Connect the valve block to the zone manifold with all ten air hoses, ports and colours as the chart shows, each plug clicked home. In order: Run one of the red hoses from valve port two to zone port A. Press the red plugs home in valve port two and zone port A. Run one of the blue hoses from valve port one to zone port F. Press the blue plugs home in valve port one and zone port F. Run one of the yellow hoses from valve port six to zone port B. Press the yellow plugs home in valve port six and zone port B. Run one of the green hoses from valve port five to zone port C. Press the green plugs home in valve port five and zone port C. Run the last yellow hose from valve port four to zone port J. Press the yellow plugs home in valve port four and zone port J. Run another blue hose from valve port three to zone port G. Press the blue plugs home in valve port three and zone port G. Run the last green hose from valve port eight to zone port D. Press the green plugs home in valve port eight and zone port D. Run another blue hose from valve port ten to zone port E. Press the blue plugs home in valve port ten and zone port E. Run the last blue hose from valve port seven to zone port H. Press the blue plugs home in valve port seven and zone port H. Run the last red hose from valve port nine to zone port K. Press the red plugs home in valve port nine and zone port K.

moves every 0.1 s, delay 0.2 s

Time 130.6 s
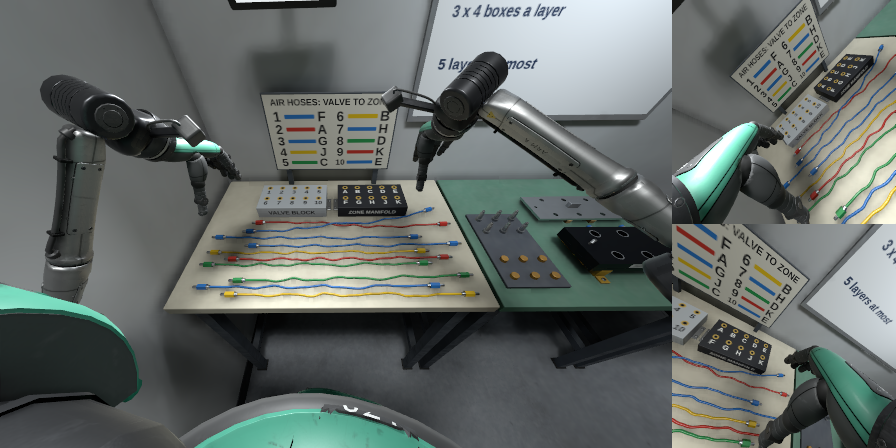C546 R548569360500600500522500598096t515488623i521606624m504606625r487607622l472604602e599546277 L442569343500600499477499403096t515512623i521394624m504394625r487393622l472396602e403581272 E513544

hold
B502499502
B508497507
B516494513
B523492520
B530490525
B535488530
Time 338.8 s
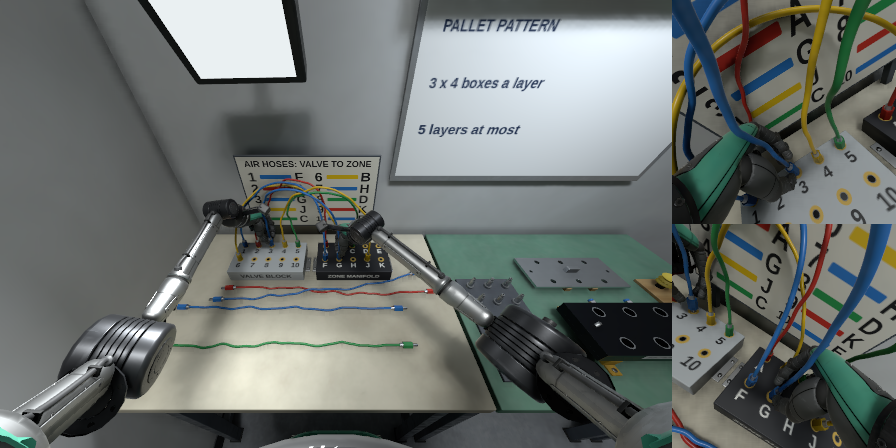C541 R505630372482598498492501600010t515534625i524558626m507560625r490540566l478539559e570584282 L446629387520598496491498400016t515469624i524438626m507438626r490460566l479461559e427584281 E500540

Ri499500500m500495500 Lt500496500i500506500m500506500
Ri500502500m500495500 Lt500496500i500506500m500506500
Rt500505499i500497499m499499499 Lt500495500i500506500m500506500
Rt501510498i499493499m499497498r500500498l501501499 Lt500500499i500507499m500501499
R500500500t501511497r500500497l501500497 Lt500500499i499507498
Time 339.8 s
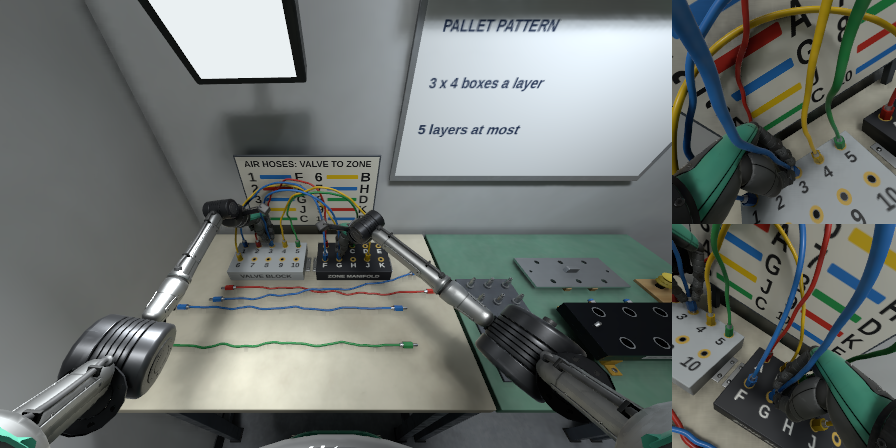C541 R505629372482598498492501600004t515535624i524553626m506554625r490540561l479539556e570584282 L446629387520598497491498400002t515465625i524448626m506447626r490460563l479461557e427584281 E500540

Rt501509497m500496498l500501499 Ll501500498
Rt501511497i498494497 Lt501483495i497508497m499509496r500500497l500500498
Rt501512497i498493497m500495498r500501499l500501499 Lt501481494i497509497m498510495r500500497l500500498
R500502499 L501502500t502480493i497510496l500500498
R500507499t501514495i498492497m500494497r500501498l500500499 L501507500m499511494r500499497l500499498
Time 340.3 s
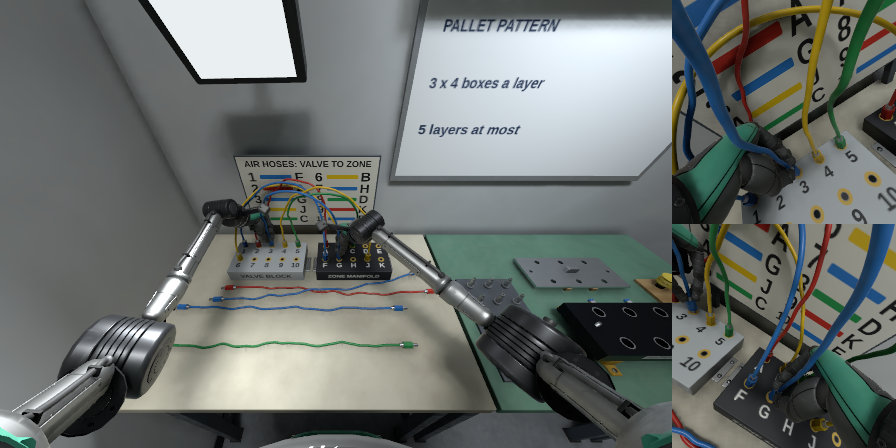C541 R505630372482598498492501600003t515535624i524553626m506554625r490541560l478541554e570584282 L446629387519598497491498400002t515464625i524448626m507446626r490460560l479460554e427584281 E500540

R500511499t501516495i498491497m499493497l501500499 L501511500l500499498
R500513499 L501514499
R500515499t502517494i497490496m499492496r500501498l500501498 L501515498
R501515499t502515495m500493497 L501516497r500499499l500499499
R501515499t501510497i498493497m501496498r500500499l500500499
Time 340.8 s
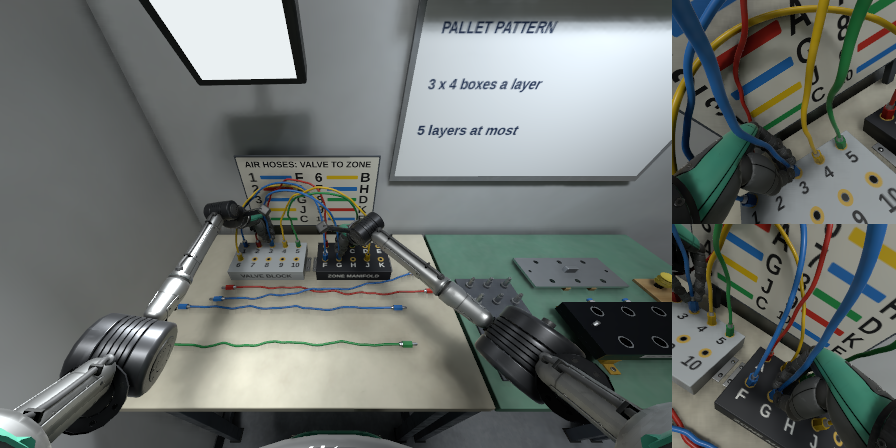C540 R504630373481598499492500600002t515537624i524553626m505553625r490542558l479541553e570584283 L446630388519598498491500400001t515463624i525448626m506447626r490459557l478459552e428584282 E500540

R501512498 L502516497
R500513498t501512496i498492497m500494497r500499501l501499501 Lr499499499
R500513499 L501514498
R500513500t501514495i497490497
L501513499
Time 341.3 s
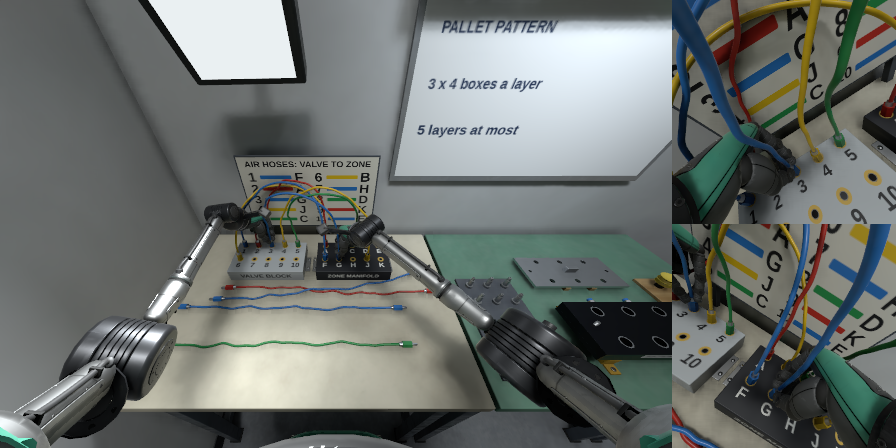C540 R505631372481598499492499600002t516537624i525554626m506554625r490542557l478541552e570585282 L446631388519598498491500400001t515463624i525448626m506447626r490457556l478458551e428584281 E500540

Rt501511497i497492497m500494498r500501499l500501500 L501513500
R500513500t500507498i498494498m500496499r500500501
Rt500508498l500500501
R500513500t500509497i498493497m500495498
Rt500507498i498494498m500497499r500500501
R500511500r500500501l501499501 L501511499t501485495i497509497m499509496
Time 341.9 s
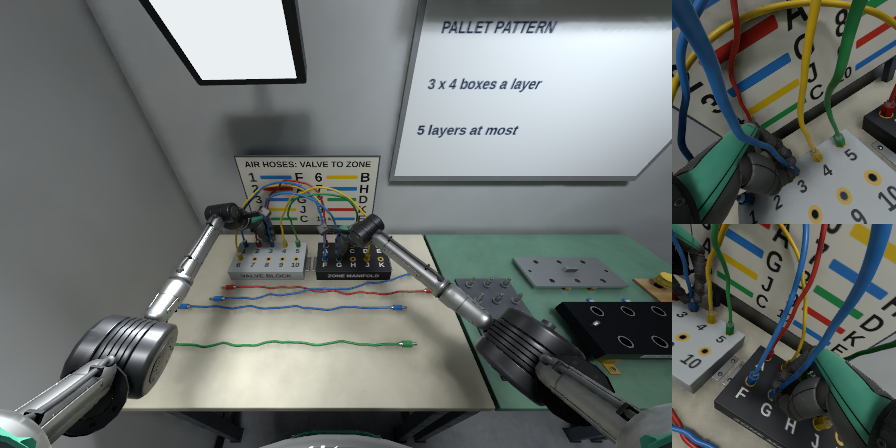C540 R505631373481598499492499600002t515537624i525553626m506554625r490542559l478541553e569585283 L446631388519598498491500400001t515463624i525448626m506447626r489457556l478458551e428584282 E500540

R500507500 L501507500t501488496i497508497m499508497
R500502501 L501502500t501490497i498507498m499507497
R500497501m500496498r500500499l500501499 L500498500t501491498i498506498m500506498
R500494501t500506498m500497498 L500495500t501492498l500500501
R500494500t500505499i498495498m500498499 L500495500t501492498i498505498m500505498r500500501l501501501
Rl500500501 Lr500501502l501501502
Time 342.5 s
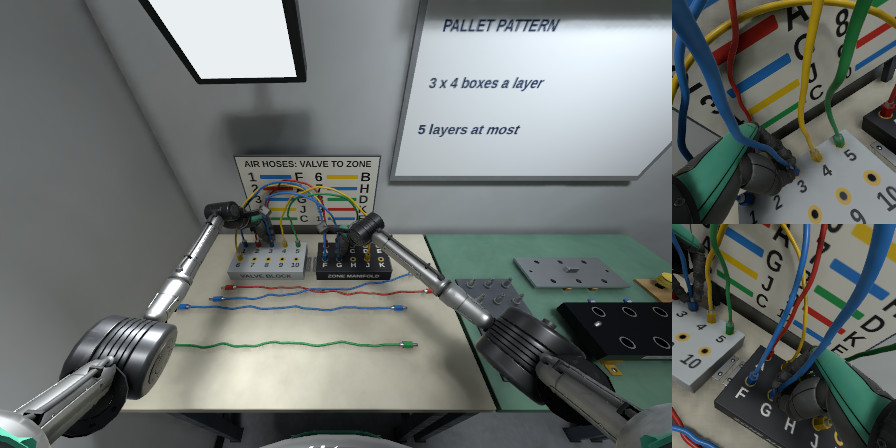C541 R505631371482598497492501600002t515536624i525553626m506554625r490542559l479540553e570584281 L446631387519598496491498400001t515464625i525448626m506447626r489457556l478458551e428584280 E500540

Rr500500501 Lt500493498r500501503l501501502
hold
Lr500500502l500500502
Rr500500501l501499501
Ri499496499 L500495500
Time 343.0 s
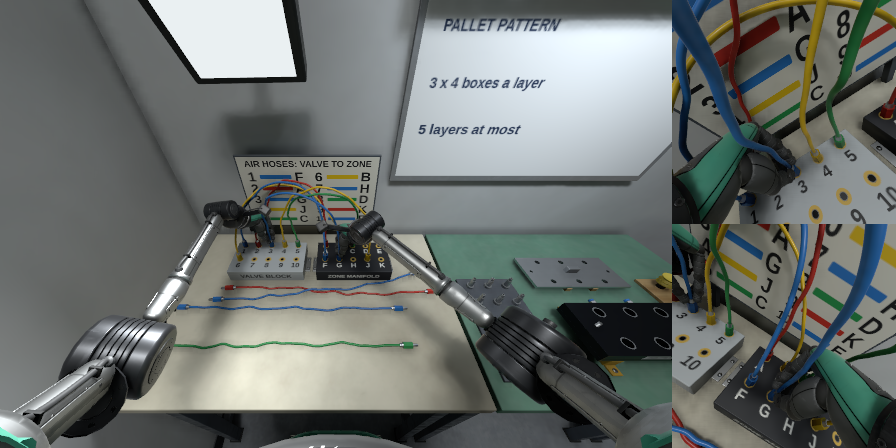C541 R505630371482598497492501600001t514536625i524552626m506552625r490542559l478541554e570584282 L446630387519598496491498400002t515464625i525447626m506447627r490458559l478459553e428584280 E500540

R500498499 L500495500r500500501
Ll501501501
Rm500499500r500499501
L500498500
hold
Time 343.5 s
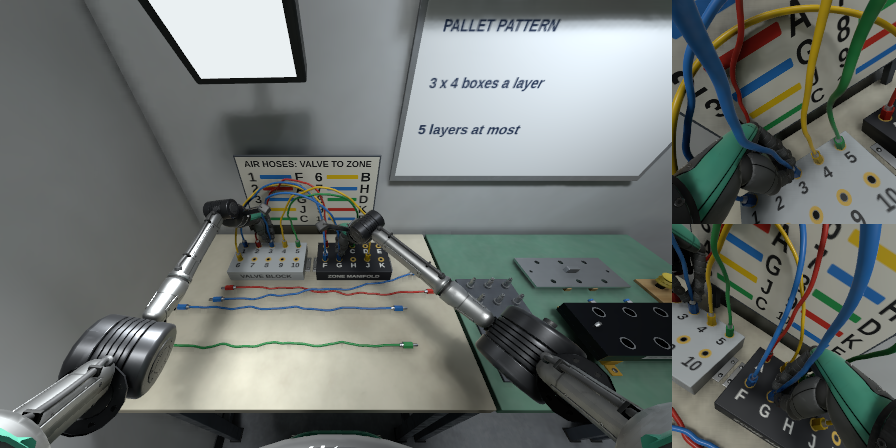C541 R505629371482598497492501600000t514537624i524552626m506551625r490541561l479540555e570584282 L446629387520598496491498400000t514464625i524449626m506452624r490458561l479460555e427584281 E500540

R502498500t501503499i499497499m500501500l500500501 L499498500t502495499i499503499m500499500r500500501
R504497500t501500500i500502500m500505501r500500502l500500502 L497496500t501499499i500498500m501494501r500500502l500500502
R507494500t501495500i500508500m500510501l500500503 L493492500t501504500i500492500m501488501r500502503l501501503
R511490500t501494500i500512501m500511501r500500502 L490488499t501506500i500487501m500487501r500502504
R513488496500500499500t500494500i499511499r500500502l500500502 L489488494500500501500t501506500i499489499r500501503l500500502
R511488489500500498500i499505499 L491489485500500503500i499495499m500495500
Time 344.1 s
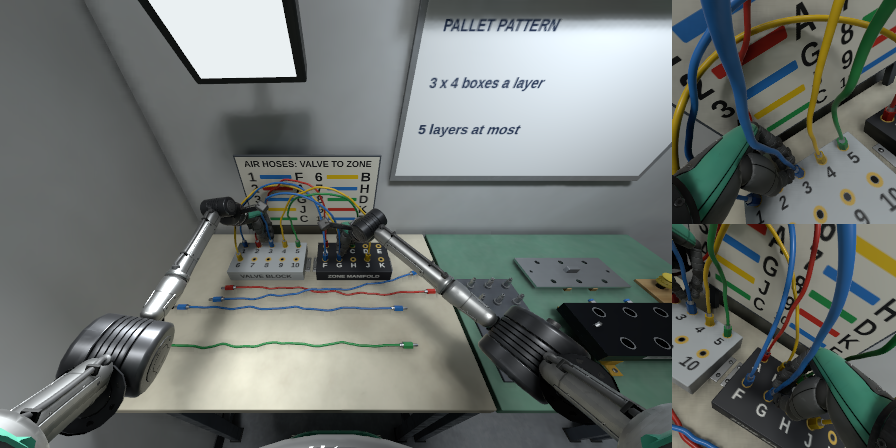C541 R507627372482598498492501600011t515533624i524558626m506560625r490541563l479540558e572584282 L444626387520598497491498400010t515466625i524442626m507441625r490460564l479461558e426583281 E500540

R507490482500500497500r500500502l500500501 L495490474500500504500l500500501
R502493476500500496500 L499493461500500504500
R500496471500500495500e512503492 L503496453499500504500
R499497470499500496500 L504498448499500504500
R500499470499500496500 L503499448499501504500
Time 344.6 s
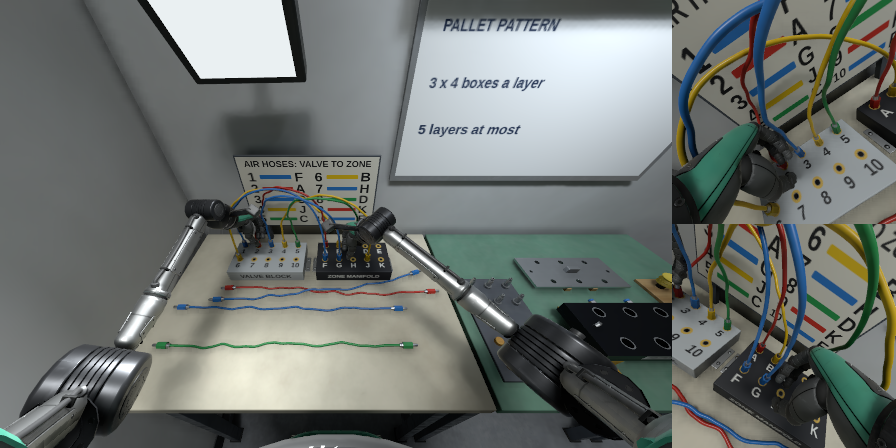C541 R510623362487599498492501600018t515530624i524564625m506563626r490541565l478540559e579585278 L442622372513599497492498400018t515470624i523437625m507436625r490460566l479461559e419590268 E500540

R501501471499500496500 L501501449499501503500
R505503471500500497500 L495504453499500503500
R512507470500501498500 L484507458499499502500
R518510469499501498500 L473511463499499502500
R523512470499501498500 L465513466499498501500
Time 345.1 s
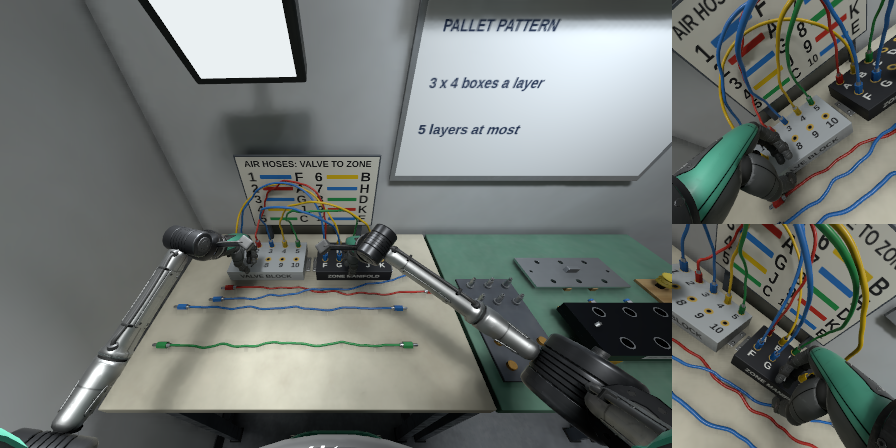C541 R513624347493600498493501600018t515530624i524564625m506563626r490541565l478540559e586588270 L439623347508600498492498400018t515470624i523437625m507436625r490460566l479461559e411595245 E500540

R525514470500502499500 L462514468499498501500
R526515469500502499500 L461515469500498501500
R526515469500502499500 L461515469500498502500
R526514470500502499500e527490474 L460514469500498502500
R526514470499502499500e526487476 L461513470500498501500
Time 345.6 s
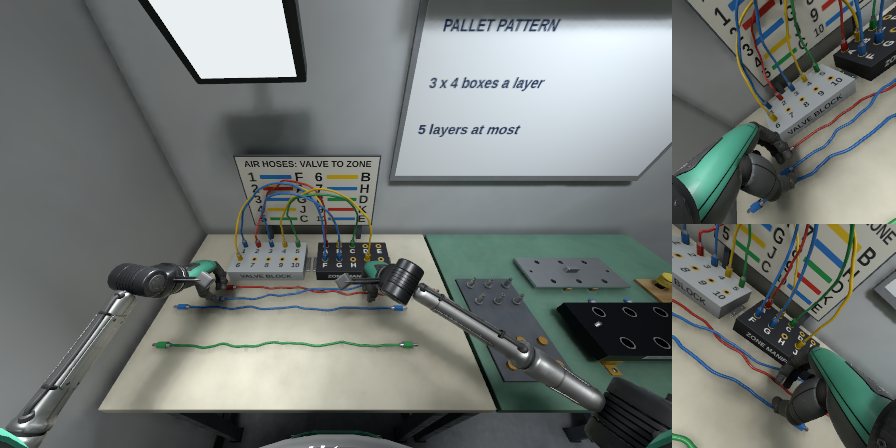C541 R526631330495600499496501600018t515530624i524564625m506563626r490541565l478540559e599587256 L420630331505600498496498400018t515470624i523437625m507436625r490460566l479461559e403591224 E500540

R525514471499502499500e524487476 L463513471500498501500
R521512475500502499500e519488479 L468512475
R515508482 L477509482500499501500
R509505490 L486505490
R504503496 L494503496
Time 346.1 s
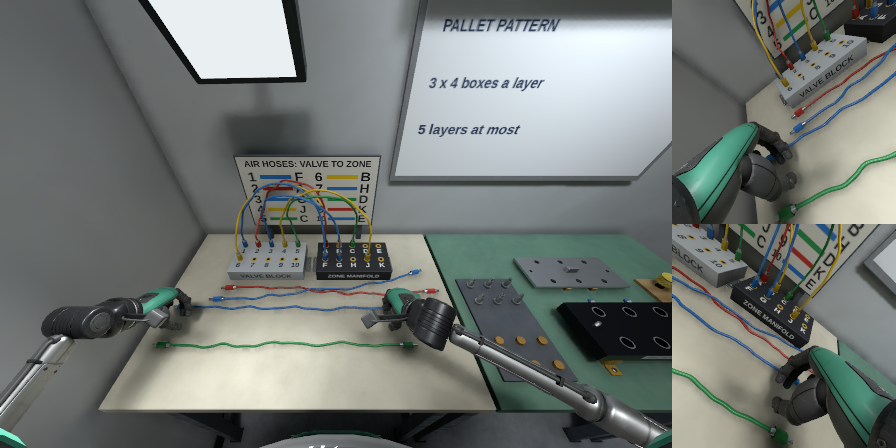C541 R537637317496600499499501600018t515530624i524564625m506563626r490541565l478540559e610581245 L402636317504600499499499400018t515470624i523437625m507436625r490460566l479461559e401586210 E500540

hold
L500500500
hold
hold
hold
R500501500 L500502500
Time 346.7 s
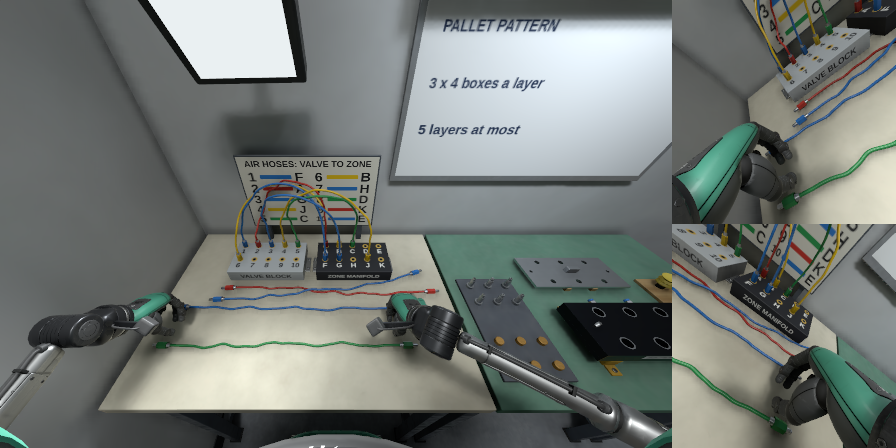C541 R538638316496600499499501600018t515530624i524564625m506563626r490541565l478540559e611580244 L401637316504600499499499400018t515470624i523437625m507436625r490460566l479461559e401585209 E500540

hold
R500501500 L500502500
hold
hold
hold
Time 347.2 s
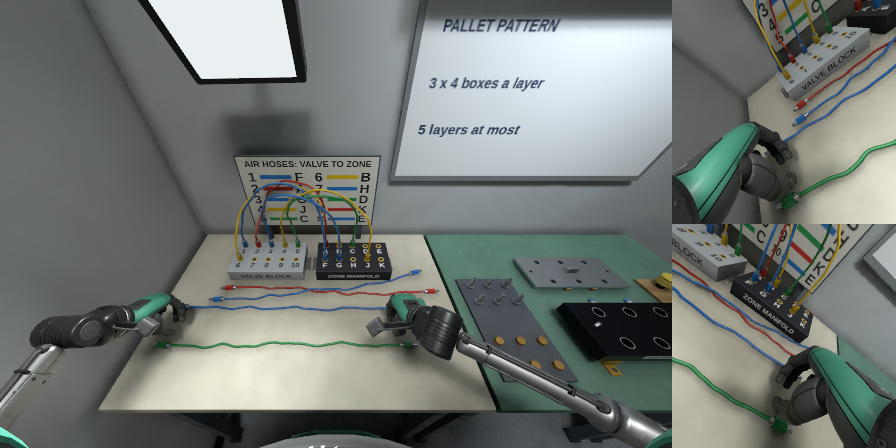C541 R538638316496600499499501600018t515530624i524564625m506563626r490541565l478540559e611581244 L401638316504600499499499400018t515470624i523437625m507436625r490460566l479461559e401585209 E500540

R500503492500501500500 L501504492
R499508484 L501509484499500501500
R499513481 L502514480
R499516483 L502516483
R500517490 L501517490
R500516496499500499500 L500516497500501500500
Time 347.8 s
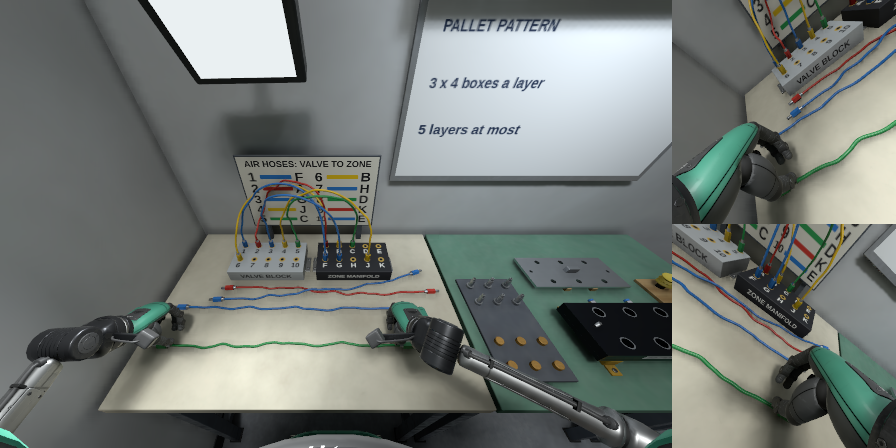C541 R538642310496600499500501600018t515530624i524564625m506563626r490541565l478540559e612581240 L401642310503600498499498400018t515470624i523437625m507436625r490460566l479461559e403585203 E500540

R500512500 L499512500
R500507501 L500507501
R500504500 L500503500
hold
Rm501502501
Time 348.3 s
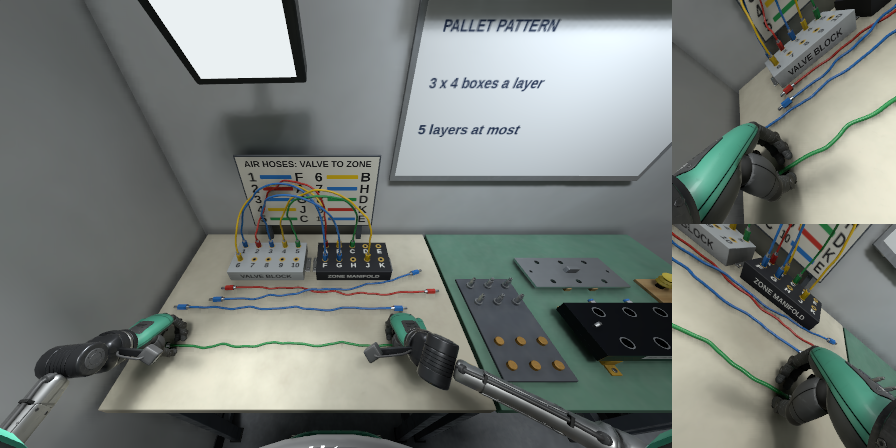C541 R538647309497600498500502600018t515530624i523563625m506562625r490541565l478540559e610582239 L401648309503600498498498400018t515470624i523437625m507437625r490460566l479461559e404585203 E500540

Rt501500500
Rt500503500i500498501m501499501 Lt500497500i500501500m500502500
Rt500505500i500496500m500496500 Lt500495500i500503500m500504500
Ri500496500
Rt500505500i500494500m500495500 Lt500494500i500504501m500504501
Rt500504500m500496500 Lt500494499i500504500m500504500
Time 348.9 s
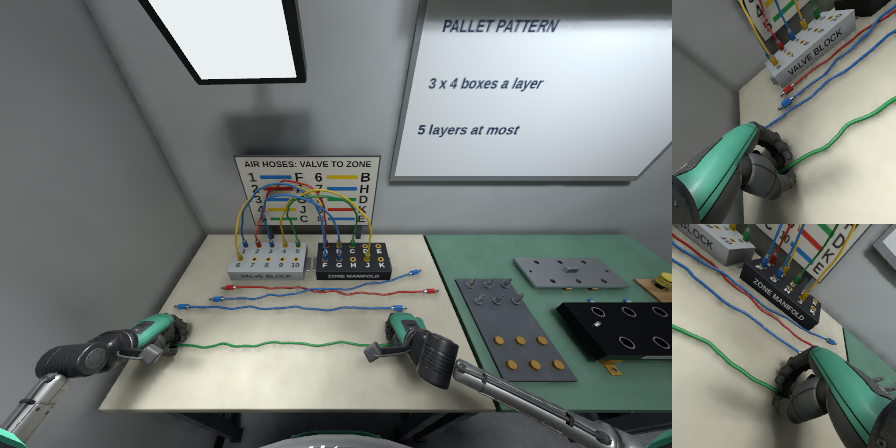C541 R538647309497600499500501600011t515534624i524561626m506559625r490541565l478540559e610582239 L401648309503600498498498400013t515468625i523439625m507440625r490460566l479461559e404585203 E500540

Rt500504500i500494500m500496500 Lt500493499i500505500m500505500
Rt500505500i500493499m500495500 Lt500494500i500506500m500505500
Rt500505500i500493499m500495500 Lm500505500
R500504497499500500500t500506500i500493499m500494500 Lt500495500i500506500m500505500
Rt500502499i499492498m500499499 Lt500497499i500508499m500506499
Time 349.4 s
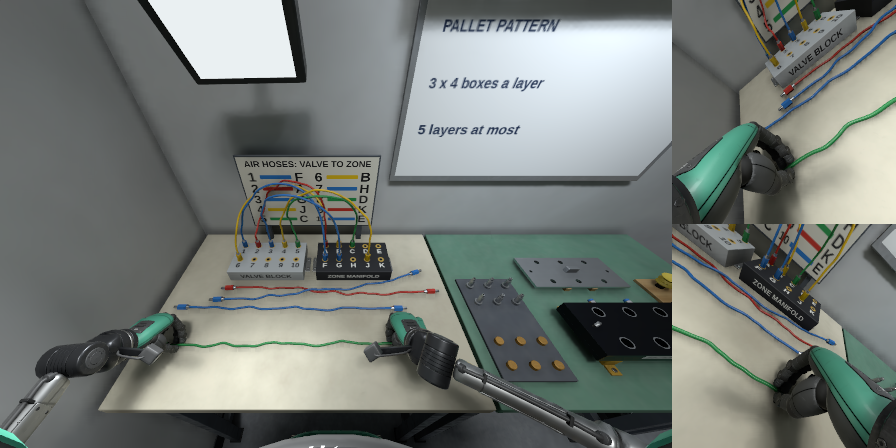C541 R538647309497600499500501600003t515537625i524555626m507555626r490541565l478540559e610582239 L401648309503600498498499400003t515463625i524444626m507445626r490460566l479461559e404585203 E500540

R500505497i499492498 Li500508498m499507499
Rt500509497i498495498m499496498 Lm499507499
Rt501514496i498494498m499493498r500500498l501500498 Lt500489497i499504499m499503498
Rt501517495i497494497m499492497r500500497 Lt500483495i498504498m499504497r500499498l500499498
Rl501500497 Lt501481495i498506498m499505497r500500497l501500497
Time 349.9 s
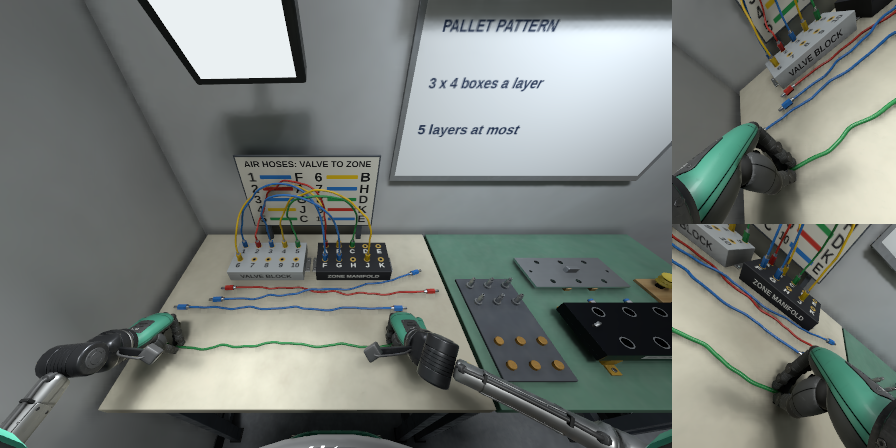C541 R538647309497600499500501600002t515536625i525553626m507555626r490541565l479540559e610582239 L401647309503600499498499400002t515467626i524451625m506449626r490460566l479461559e404585203 E500540

Ri498493497r500500497 Ll501499497
Rr499500497l500500498 Lr500500497l501499497
Rl500500498 Lr500500497
Rr500500497l500500498 Ll500500498
Lr500500497l500500498
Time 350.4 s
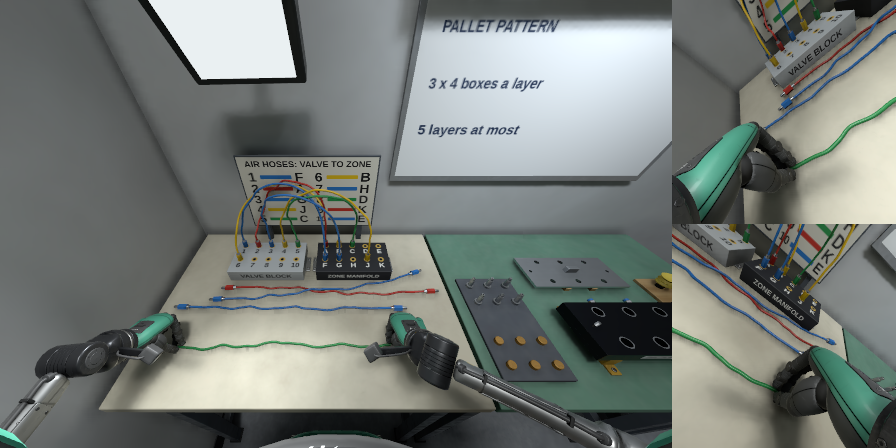C541 R538647309497600499500501600002t515537625i525554626m507554626r490540561l479540555e610582239 L401647309503600498498498400001t515465626i525449626m506448626r490460561l479460555e404585203 E500540

R500500499r500501497l500501498 L500499500
R500495500 L500494501r500499497l500499498
R500486505l500501498 L502485506l500499498
R502478513m499492497r500501499 L504478512m500507496r500499498
R505476525r500501499l500501499 L506476525r500499499
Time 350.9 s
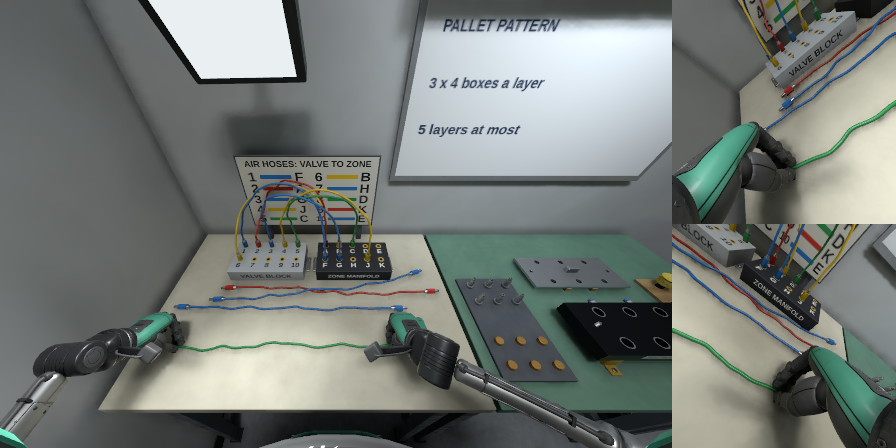C541 R538644310497600498500502600002t515537625i525554626m507555626r490541557l478541552e611582239 L402643310503600498498498400001t515464626i525449626m506447626r490459557l478459552e404585203 E500540

R507479537l500501499e499496521 L508479537501499500500l500499499
R509481546r500501499e496498525 L509480546r500499499
R510482550501500500500e494498526 L510482549r499499499
R511482550 L510481551501500500500t500483495r499499499
R511481550 L510481550e503506550
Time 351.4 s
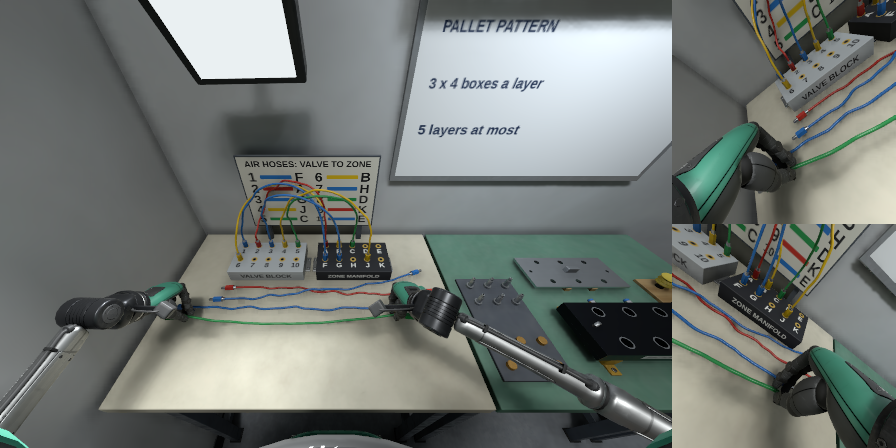C541 R542633331497600499500501600002t515537625i525554626m506554626r490543556l478542551e610580250 L406633331503600498499498400001t516464626i525449626m507448626r490458556l478458551e400588220 E500540

R511485550 L510484549502499500500r500499500
R511489550501500499500 L511489548
R510498547 L510498545
R509506542 L509506541502500501500
R506514531502500500500 L506514530
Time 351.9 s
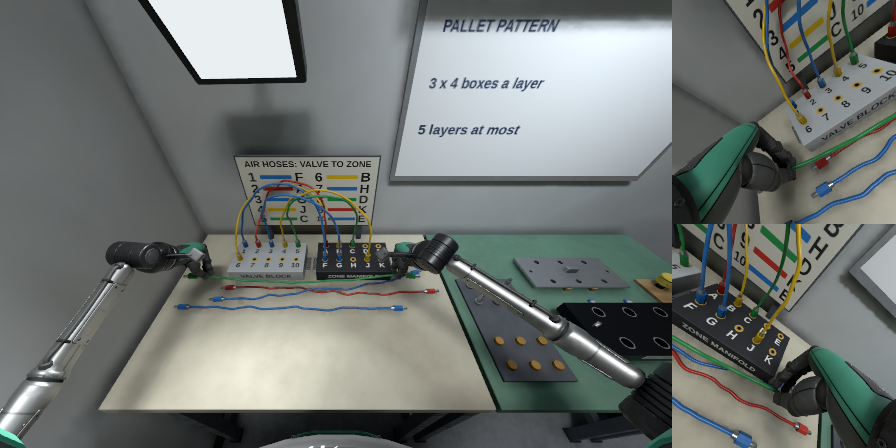C541 R547628354498600499500501600002t515537625i525554626m506554626r490543556l478542551e602580264 L411628354503600500500500400001t516464626i525449626m507448626r490457556l478458551e403590246 E500540

R504518519 L504518518
R502517508 L502516507
R501512501 L501512501
R500506499
R500503499
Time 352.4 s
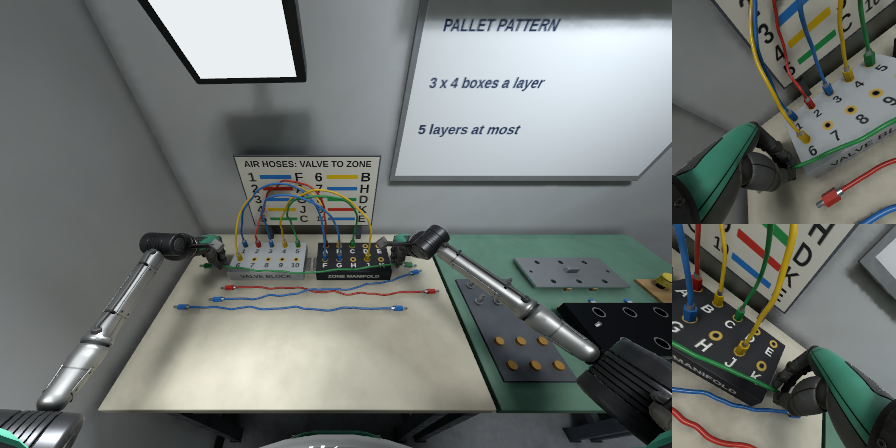C541 R549635364498600500500500600002t515537625i525553626m506554626r490543556l478542551e597582268 L413635363502600501500501400001t516464626i525449626m507448626r490457556l478458551e408591254 E500540

L500500500
hold
hold
hold
hold
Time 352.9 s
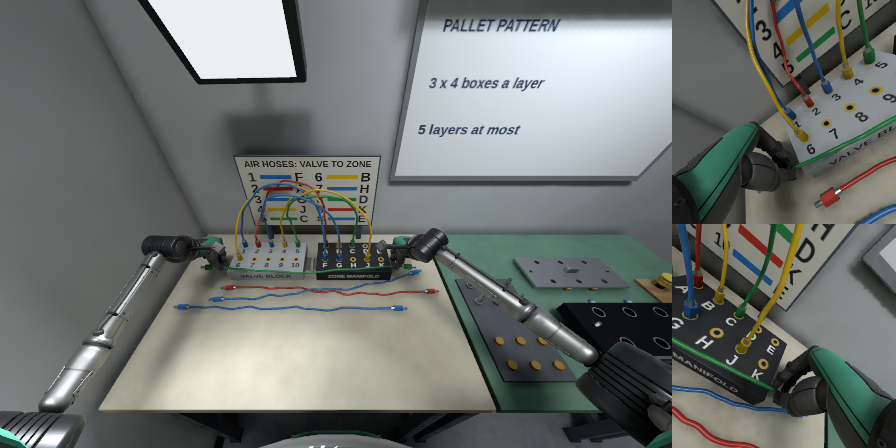C541 R549636364498600501500499600002t515537625i525553626m506554626r490543556l478542551e597582268 L413636363502600501500501400001t516464626i525449626m507448626r490457556l478458551e408591254 E500540

hold
hold
hold
R500499500
hold
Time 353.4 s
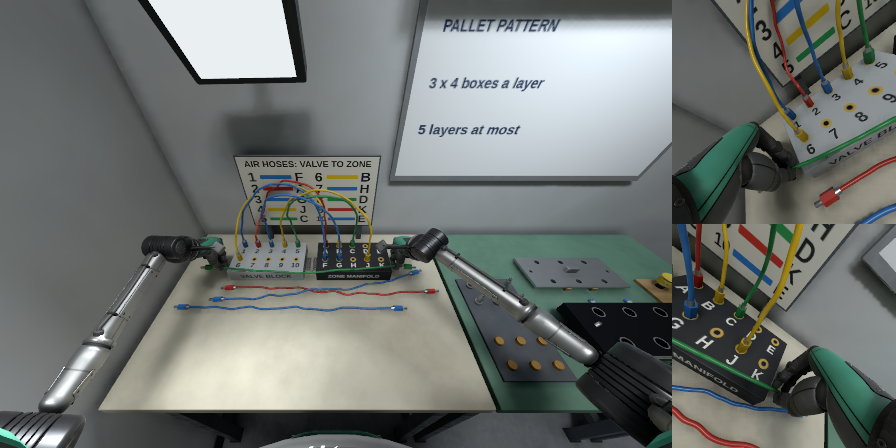C541 R549636364498600501500499600002t515537625i525553626m506554626r490543556l478542551e597582268 L413636363502600501500501400001t516464626i525449626m507448626r490457556l478458551e408591254 E500540

hold
hold
hold
hold
Rt501515496m500493497
